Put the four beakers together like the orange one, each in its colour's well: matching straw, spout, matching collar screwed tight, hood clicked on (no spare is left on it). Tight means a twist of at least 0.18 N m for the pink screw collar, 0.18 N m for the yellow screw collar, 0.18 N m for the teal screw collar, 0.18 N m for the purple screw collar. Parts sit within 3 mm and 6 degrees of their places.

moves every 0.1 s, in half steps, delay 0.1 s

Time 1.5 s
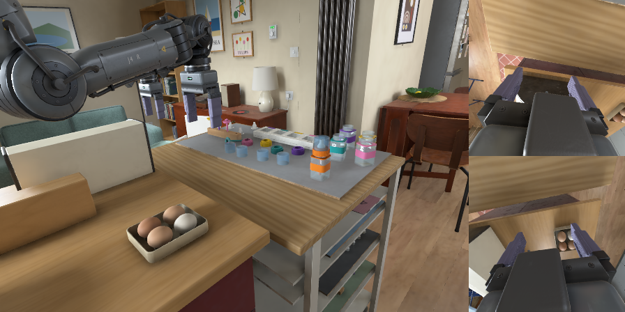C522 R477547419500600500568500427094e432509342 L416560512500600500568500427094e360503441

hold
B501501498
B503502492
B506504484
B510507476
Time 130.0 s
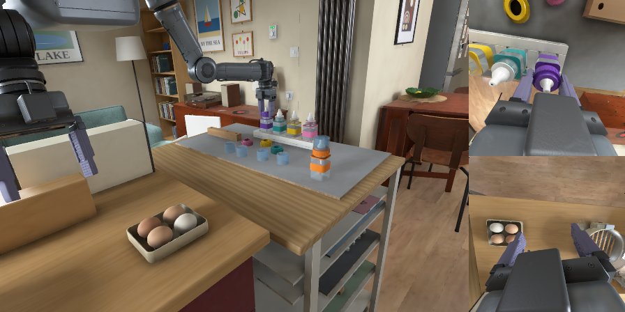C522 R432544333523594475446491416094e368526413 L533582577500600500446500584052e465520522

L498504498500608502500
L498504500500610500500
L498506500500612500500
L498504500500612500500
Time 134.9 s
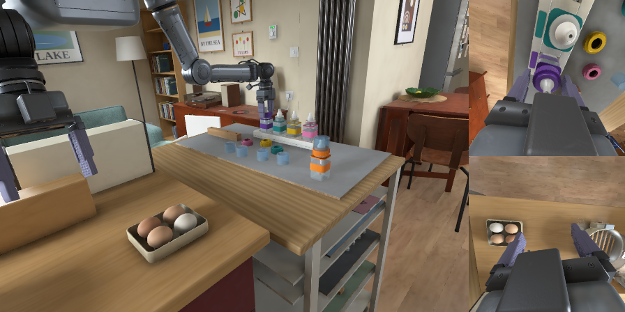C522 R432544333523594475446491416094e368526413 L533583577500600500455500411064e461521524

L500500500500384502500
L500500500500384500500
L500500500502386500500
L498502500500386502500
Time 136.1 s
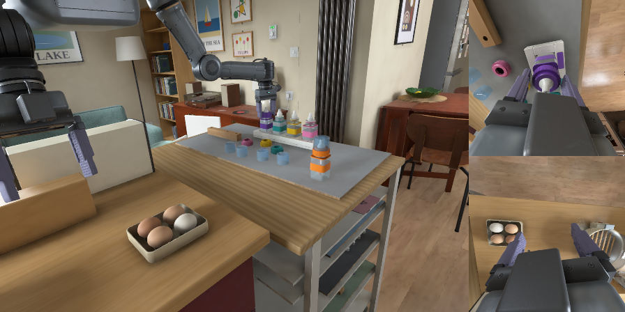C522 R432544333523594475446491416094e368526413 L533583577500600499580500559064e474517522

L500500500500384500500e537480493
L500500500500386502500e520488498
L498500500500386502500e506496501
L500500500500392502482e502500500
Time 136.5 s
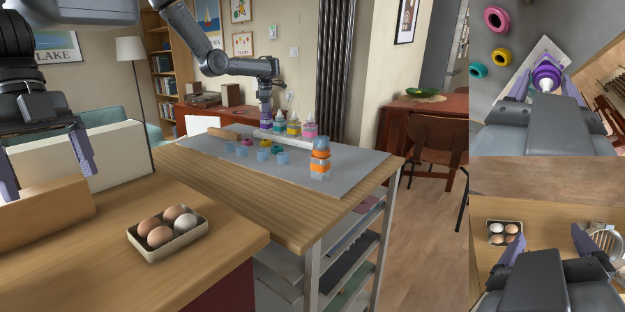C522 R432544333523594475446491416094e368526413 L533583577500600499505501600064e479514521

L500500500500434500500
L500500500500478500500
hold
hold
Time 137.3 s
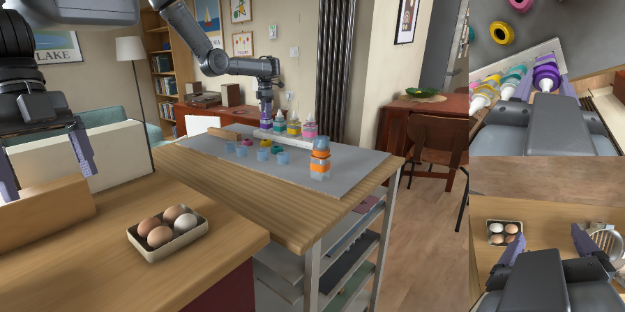C522 R432544333523594475446491416094e368526413 L533583577500600499491501600052e478515521

L500500500500612498500
L500500500500616498500
L502500500500616498500
L502500500500614498500
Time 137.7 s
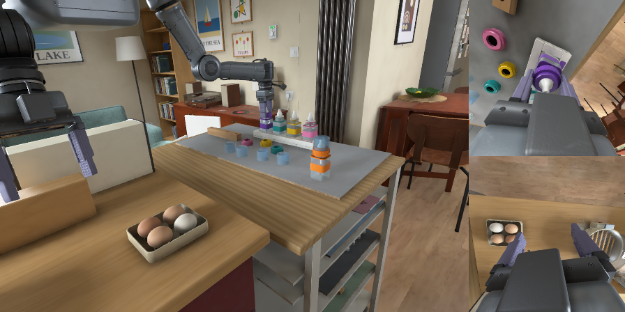C522 R432544333523594475446491416094e368526413 L533583577499600499571501570052e469519522

L502500500500614498500
L502500502500616498500
L502500502500616498500
L502500500500616498500
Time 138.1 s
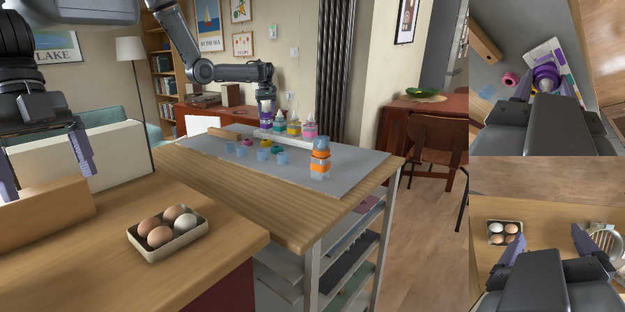C522 R432544333523594475446491416094e368526413 L533583577499600499599501489052e463521522

L502500500500614498500
L502500500500614498500
L502500500500614498500
L502500500500616498500
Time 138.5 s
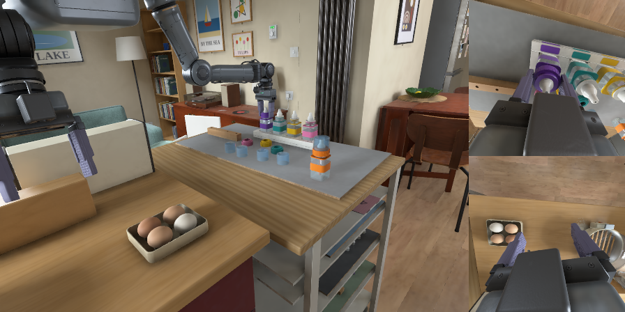C522 R432544333523594475446491416094e368526413 L533583577499600500554500416052e461522523

L502500500500616498500
L502500500500614500500
L502500498500616500500
L502500500500616500500
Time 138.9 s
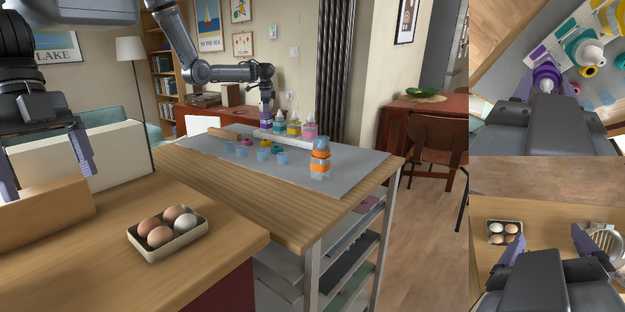C522 R432544333523594475446491416094e368526413 L533583577499600500468500405052e461521525

L500500500498616500500
L502500500498616500500
L502500498500616500500e509486535
L500500498500616498500
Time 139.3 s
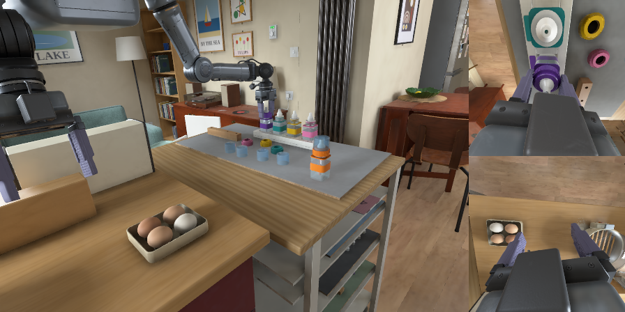C522 R432544333523594475446491416094e368526413 L533584577499600500406499465052e462519531

L500500500500614498500
L502500500500614500500
L502500500500616500500
L502500500500614500500
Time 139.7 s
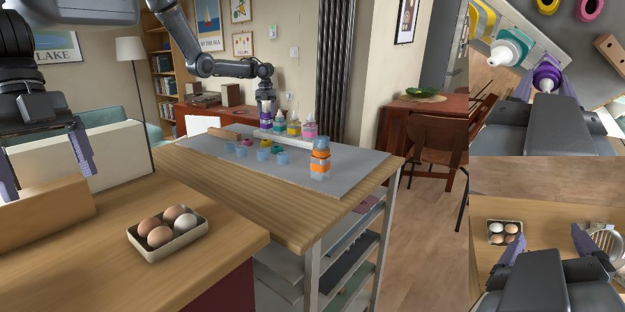C522 R432544333523594475446491416094e368526413 L533584577500600500414500551052e464514542

L500500500500604500500e498474544
L500500500500594500500
L500500500500584498504
L502500500498568498500e498486524
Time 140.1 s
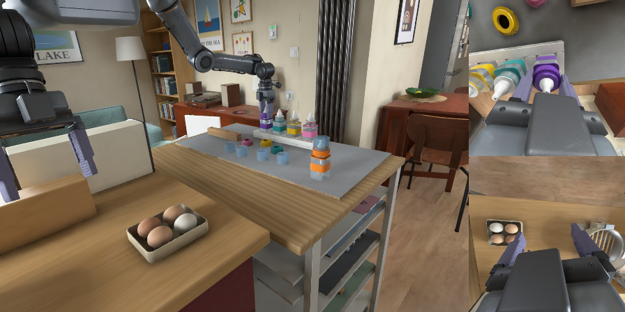C522 R432544333523594475446491416094e368526413 L533584577500600500468500595053e463508551

L500500498500542500500
hold
hold
hold
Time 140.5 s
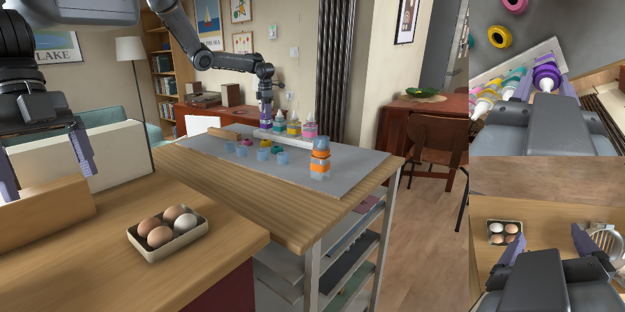C522 R432544333523594475446491416094e368526413 L533584577500600500485500599052e463508552

hold
hold
L500500500498504500511
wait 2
L500500498500502500500
L500500500
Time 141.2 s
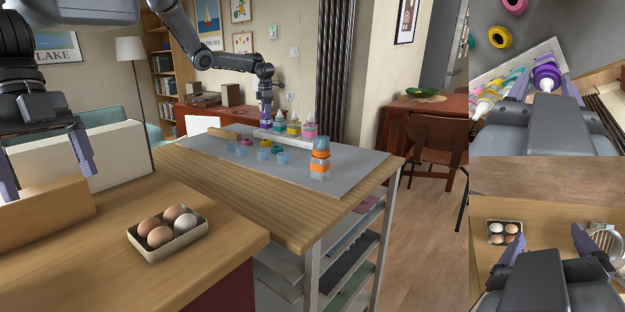C522 R432544333523594475446491416094e368526413 L533584577500600500486500599063e463507552

hold
L500490500500498500500
L502472500500494500500e512512477
L502464500500478500500e525536428
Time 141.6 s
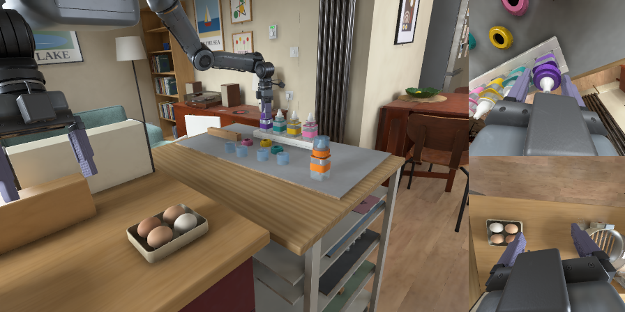C522 R432544333523594475446491416094e368526413 L533581577500600500484500599063e464508550

L497468494500454500500e534544397
L489474489500440502500e530536396
L485474489500430502509e513532403
L476478478500410502500e491534405
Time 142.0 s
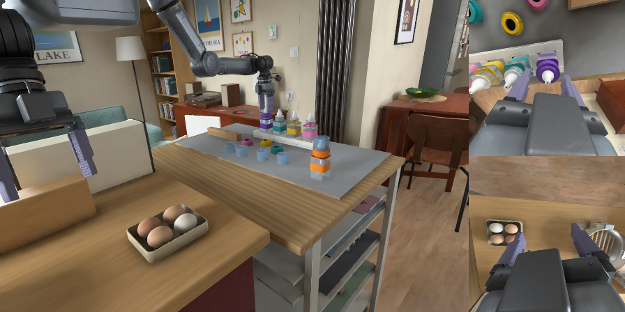C522 R432544333523594475446491416094e368526413 L532574576501600499445501584063e469517529

L465488463500394502500
L456500454502390502500
L450506451502388502500
L449512447500390500500
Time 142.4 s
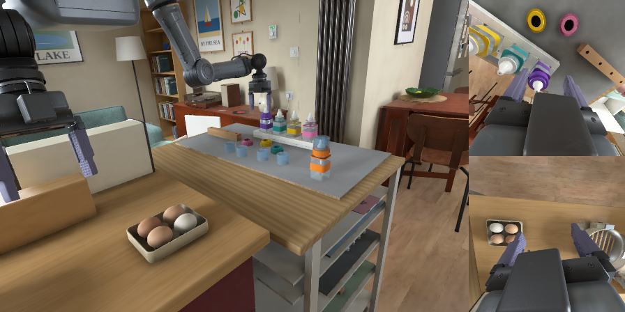C522 R432544333523594475446491416094e368526413 L523573566500600500401500515072e460524511

L451512447500390500500
L452514449500390500500
L456518454500390502500
L463528462500390502500
